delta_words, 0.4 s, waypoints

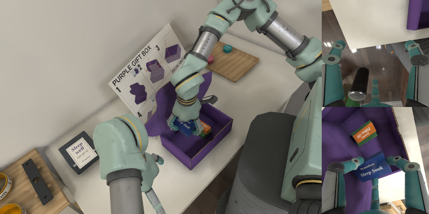R 6 672 469, -4 100 5, -30 4 -95, 60, tips 0 -39 147, 33 18 146, -33 18 146. L -112 561 207, 0 100 0, 45 0 89, 142, tips 0 82 147, 71 -41 147, -71 -41 147. Base. Camera 798, -10 76 64, 99 13 0

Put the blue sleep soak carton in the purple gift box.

R right 4 down 45 near 1 tipnear 1 close 15t500509498i493495499m510491497 L right 0 tipaway 0 B500500500
